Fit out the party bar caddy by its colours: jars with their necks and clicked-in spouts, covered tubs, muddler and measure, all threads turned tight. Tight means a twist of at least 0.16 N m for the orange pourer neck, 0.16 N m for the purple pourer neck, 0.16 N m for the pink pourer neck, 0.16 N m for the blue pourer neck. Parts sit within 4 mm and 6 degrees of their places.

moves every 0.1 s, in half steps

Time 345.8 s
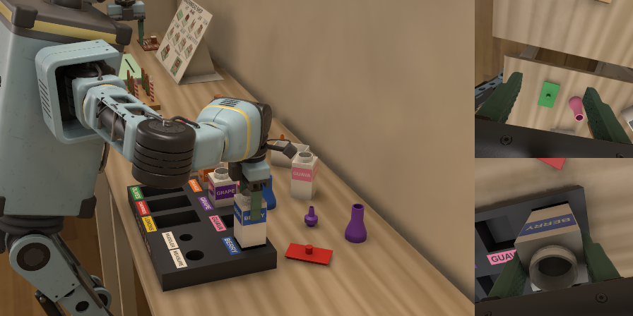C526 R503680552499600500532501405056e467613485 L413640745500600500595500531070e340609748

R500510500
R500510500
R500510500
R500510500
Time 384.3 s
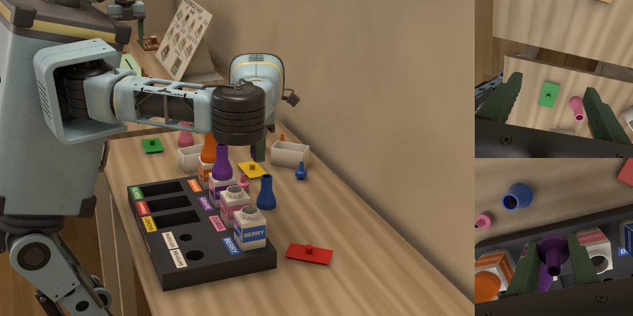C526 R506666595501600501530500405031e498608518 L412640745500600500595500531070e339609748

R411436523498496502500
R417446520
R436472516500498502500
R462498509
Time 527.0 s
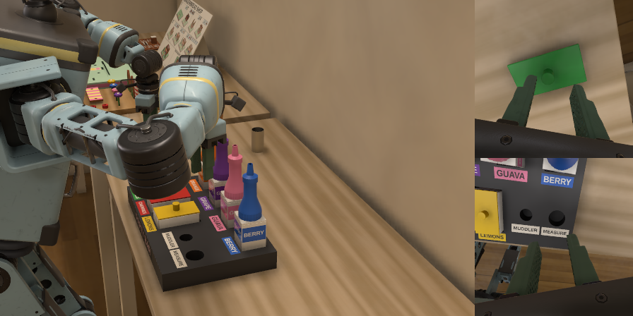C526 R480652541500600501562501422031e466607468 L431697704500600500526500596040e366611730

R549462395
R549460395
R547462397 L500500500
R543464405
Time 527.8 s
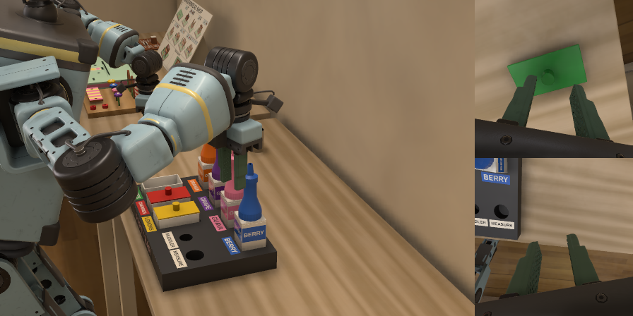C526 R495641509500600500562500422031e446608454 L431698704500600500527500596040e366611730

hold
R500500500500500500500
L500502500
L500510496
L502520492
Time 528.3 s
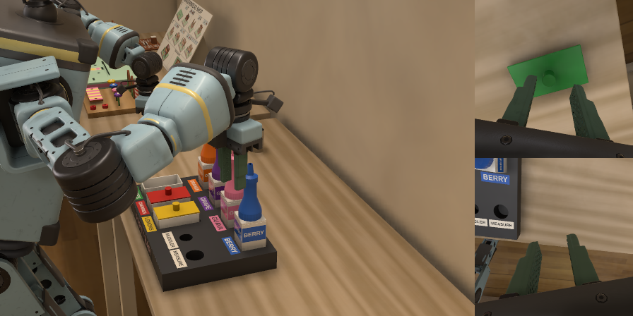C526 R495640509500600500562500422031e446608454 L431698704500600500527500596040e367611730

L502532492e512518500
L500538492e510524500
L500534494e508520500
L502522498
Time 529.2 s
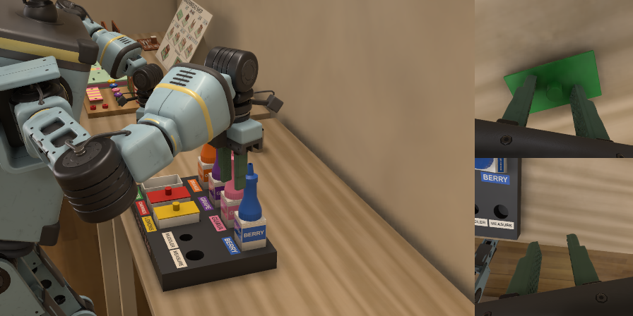C526 R495640509500600500562500422031e446608454 L432707702500600500526500596040e370615730

hold
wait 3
L500500500500500500495
hold
hold
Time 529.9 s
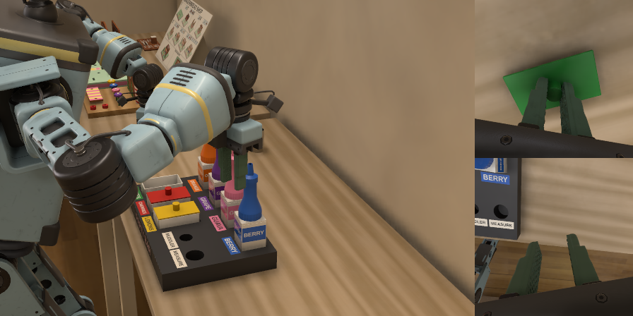C526 R495641509500600500562500422031e446608454 L432707702500600500526500596016e370615730

L502482496
L504466484498502500500
L509460454498518500500
L516462420500536500500
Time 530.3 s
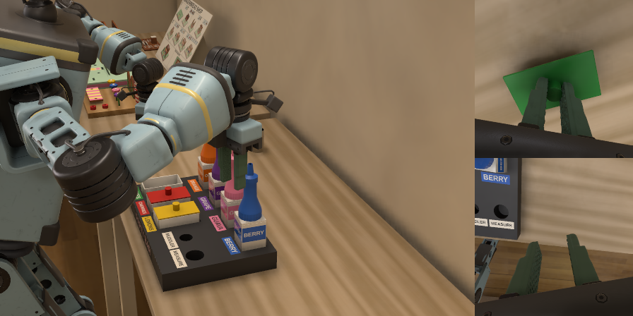C526 R495640509500600500562500422031e446608454 L433700695500600499535500594016e370614730

L521466399502550500500
L523472389500556500500e584488488
L523474387498558500500e595486479
L523476387500558500500e603488471
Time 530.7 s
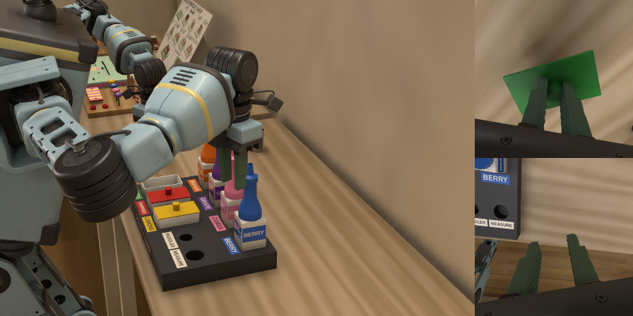C526 R495641509500600500562500422031e446608454 L438694672500600500571500571016e388612727

L523476387500558500500e607490461
L523474385500558500500e609488451
L521476385498556500500e606488441
L521478385498558500500e604488429
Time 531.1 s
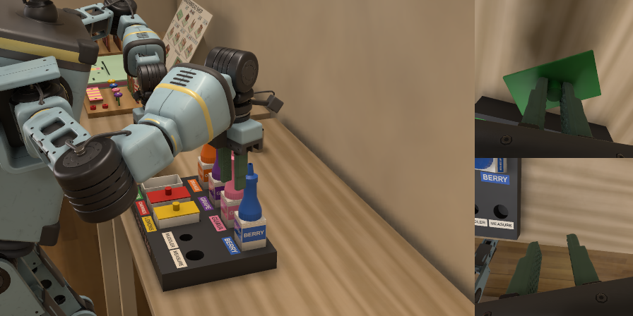C526 R495641509500600500562500422031e446608454 L442689647500600500594500534016e412609717

L523476387500558500500e598486421
L523476387500556500500e590488413
L519482391498554500500e578492412
L517490399498550500500
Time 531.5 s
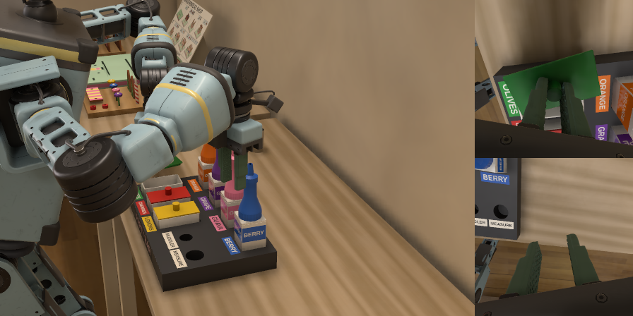C526 R495641509500600500562500422031e446608454 L447685623500600500600500492016e432607698

L514506430500534500500
L509518462500518500500
L504516486
hold
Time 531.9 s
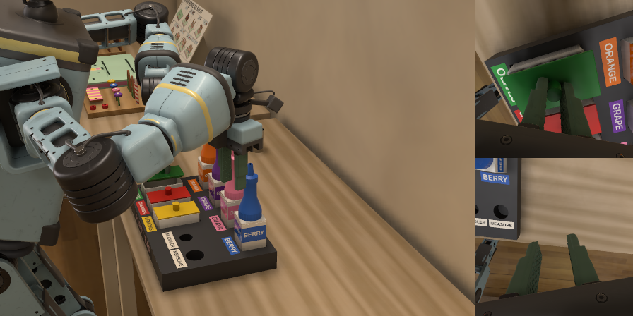C526 R495641509500600500562500422031e446608454 L448687616500600500598500479016e439609688

hold
hold
hold
L496500496
L494500492500502500500
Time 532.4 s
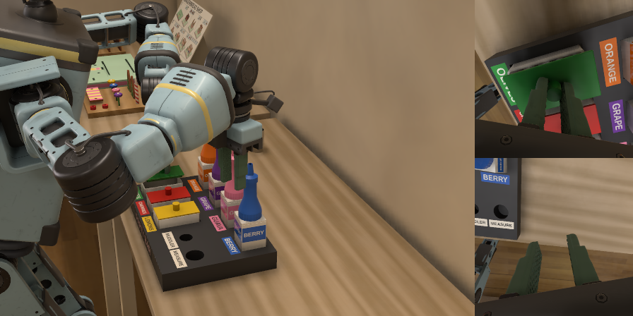C526 R495640509500600500562500422031e446608454 L448687615500600500598500480016e439609688

L494500492
L498504496
L500508500
L500510500
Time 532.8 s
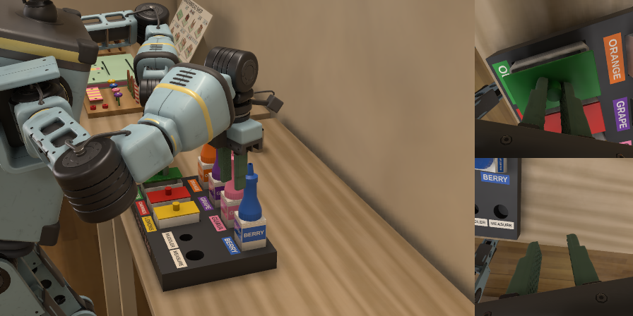C526 R495641509500600500562500422031e446608454 L447688614500600500598500479016e439610687

L500510500
L500510500
L500510500
L500510500
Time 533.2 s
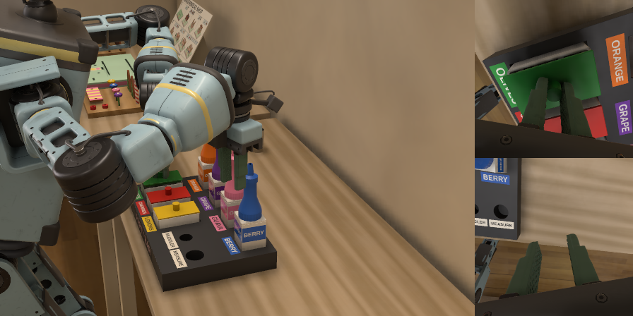C526 R495641509500600500562500422031e446608454 L447690614500600500598500479016e439611687

L500510500
L500510500
L500508500
hold
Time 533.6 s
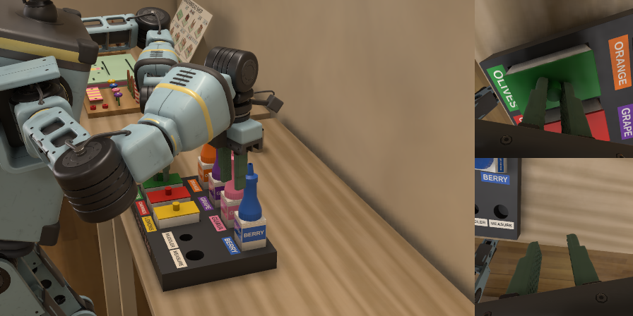C526 R495640509500600500562500422031e446608454 L447692614500600500598500479016e440613687

hold
L498488502512500498500
L498478502522498495500
L498474498524498495500
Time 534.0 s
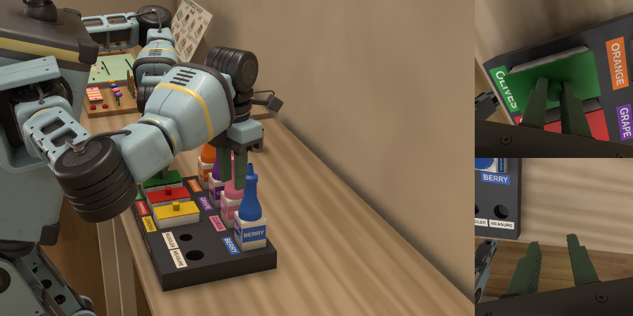C526 R495640509500600500562500422031e446608454 L447690615502600508598500479016e442610683

L498478498520498497500
L498486500512500498500
R500500502
hold
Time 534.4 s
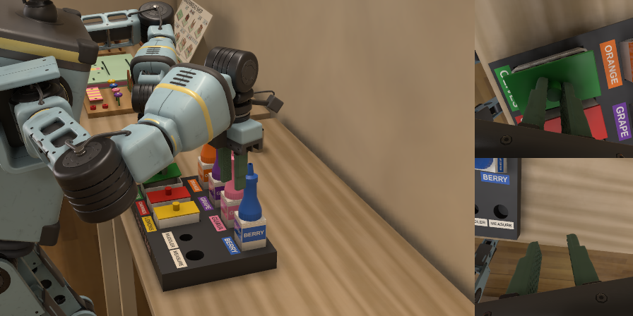C526 R495641509500600500562500422031e446608454 L447687614504598517598500480016e444607677

hold
hold
L500504500500498500500
L500510500
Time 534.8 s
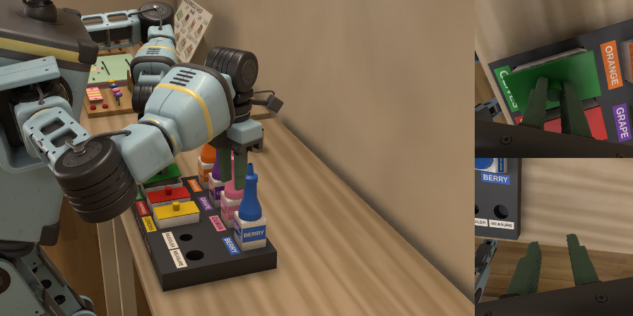C526 R495641509500600500562500422031e446608454 L447688615503598517598500481016e444607677

L500512500
L500510500
L500508500
L500510500
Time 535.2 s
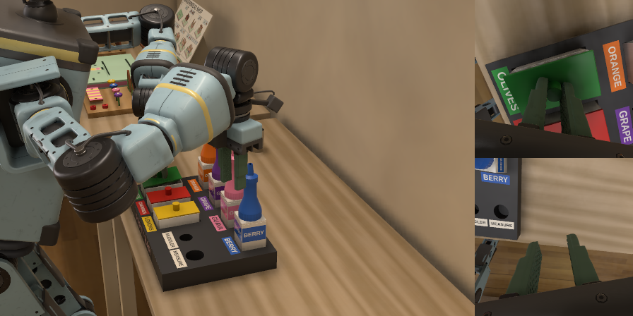C526 R495641509500600500562500422031e446608454 L447690615503598517598500481016e444608677

L500510500
L500508500
L500500500
L500498502
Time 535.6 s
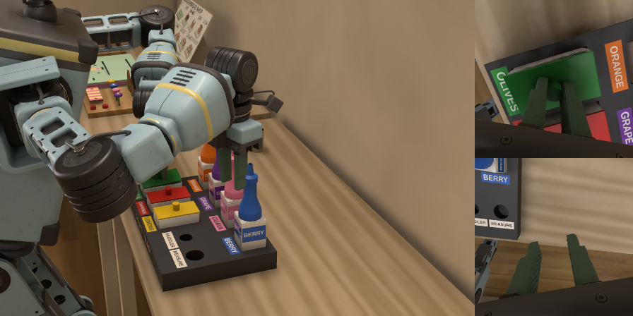C526 R495641509500600500562500422031e446608454 L447690614503598517598500481016e444609677

hold
hold
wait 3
L500494500
L500490500
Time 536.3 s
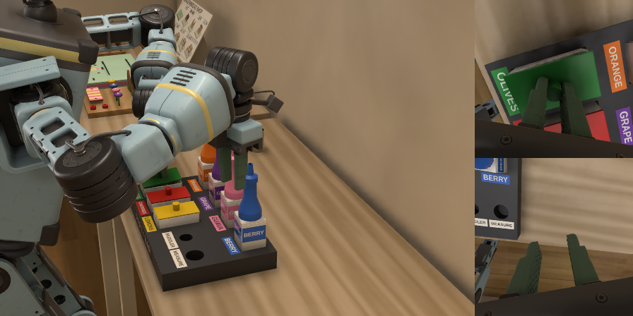C526 R495641509500600500562500422031e446608454 L447690615504598517598500481016e444609677

L500488500
L502494500
L504498500
L502504500
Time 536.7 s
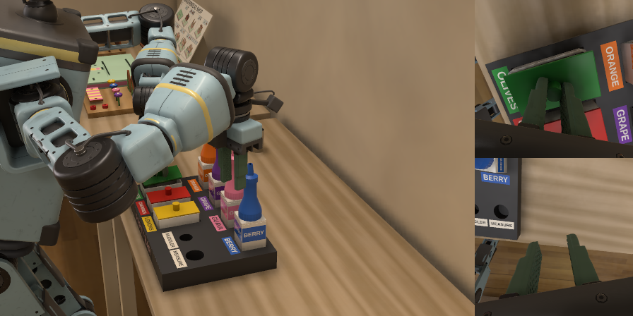C526 R495641509500600500562500422031e446608454 L447688615503598517598500481016e444608677

L500508500
L500510500
L500510500
L500510500
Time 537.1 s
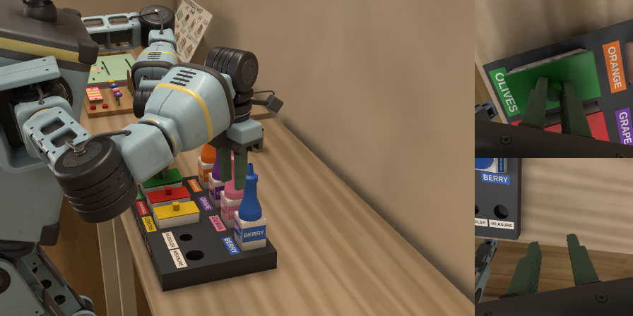C526 R495641509500600500562500422031e446608454 L447691615503598517598500481016e444609677

L500508500502500500500
L500500502502500500500
L500498502
hold
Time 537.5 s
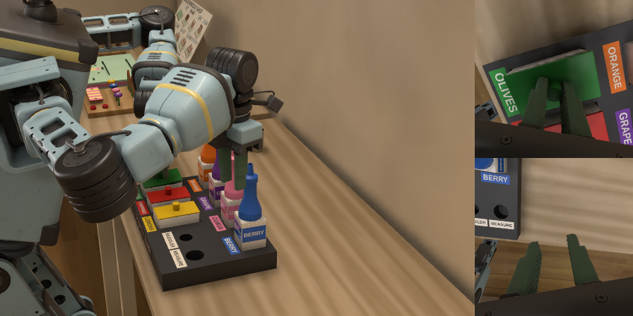C526 R495641509500600500562500422031e446608454 L447690615503598518598500481016e444609677

hold
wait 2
L500498500
L500494500
L500490500
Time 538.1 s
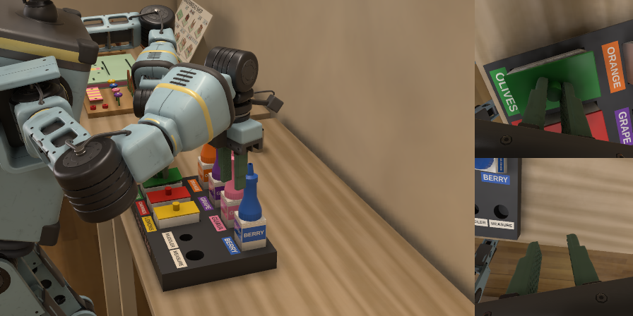C526 R495641509500600500562500422031e446608454 L447690615503598518598500481016e444609677

L498492498
L496498498
L498504498
L500508498
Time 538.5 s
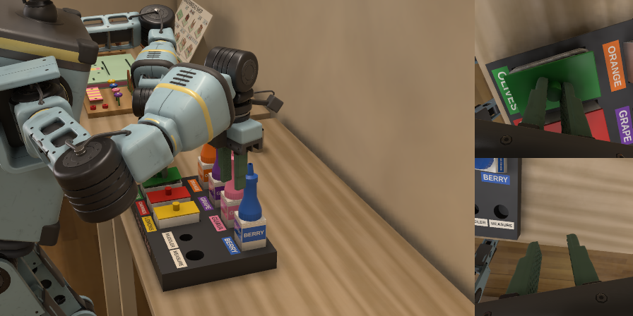C526 R495641509500600500562500422031e446608454 L447689614503598518598500480016e444609677

L500510500
L500510500
L500508500
L500500500
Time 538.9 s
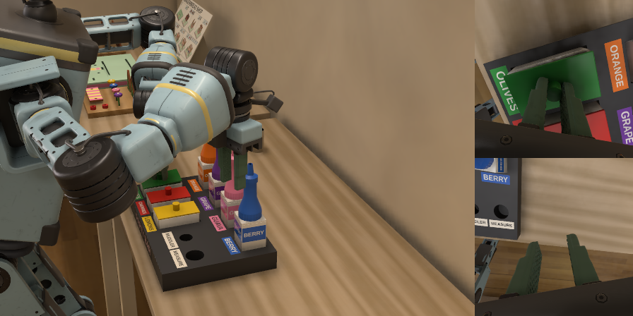C526 R495641509500600500562500422031e446608454 L447691614503599517598501481016e444610677

L500498502
hold
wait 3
L500498500
L500494500
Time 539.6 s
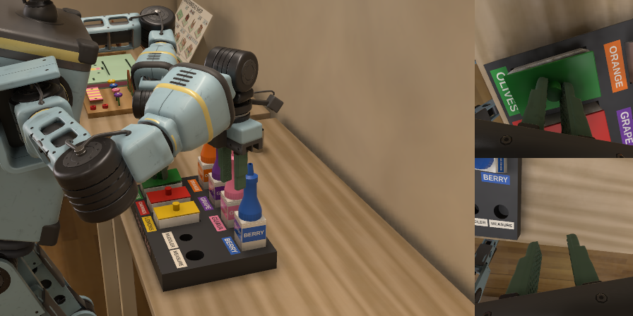C526 R495641509500600500562500422031e446608454 L447690614503598518598500481016e444610677

L500492500
L500494502
L502498502
L502504502
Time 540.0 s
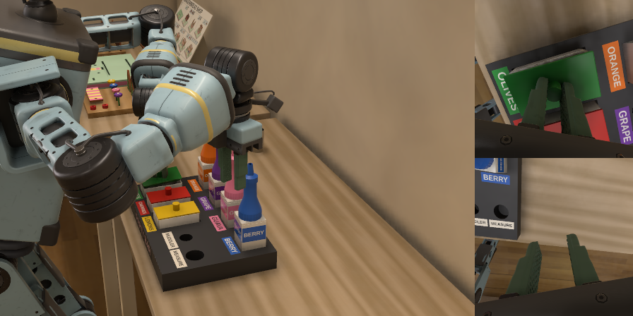C526 R495641509500600500562500422031e446608454 L447689615503598518598500481016e444609677

L500508500
L500510500
L500510500
L500500500
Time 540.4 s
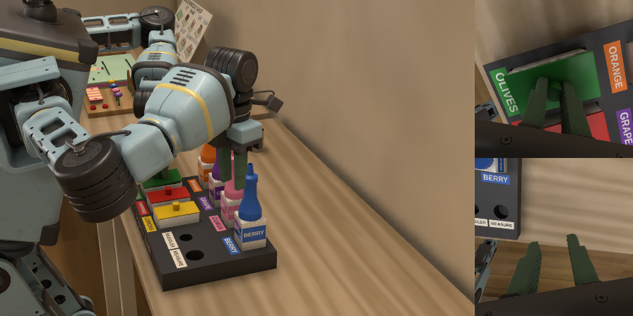C526 R495640509500600500562500422031e446608454 L447691615503598517598501481016e444610677

hold
hold
hold
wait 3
L500496500
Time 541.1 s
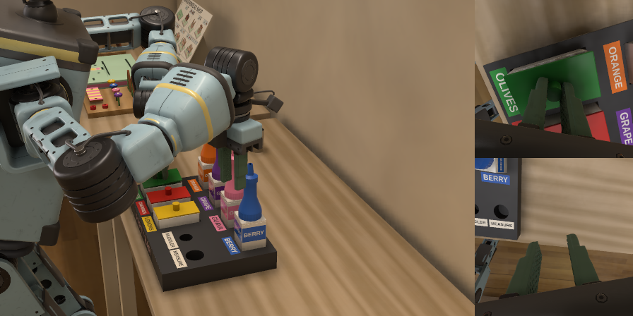C526 R495641509500600500562500422031e446608454 L447691615503598518598500481016e444610677

L500492500
L500492500
L502496498
L502500498
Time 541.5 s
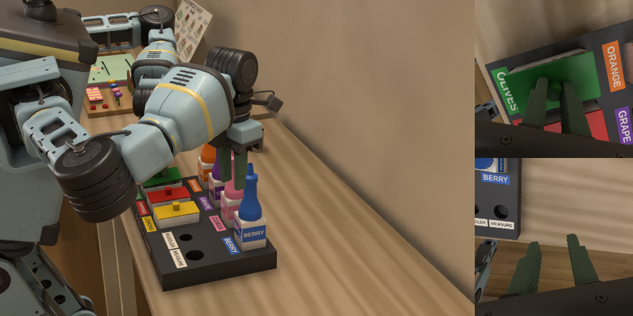C526 R495641509500600500562500422031e446608454 L447689615503598518598500481016e444609677

L502506498
L500510500
L500510500500502500500
L500510500
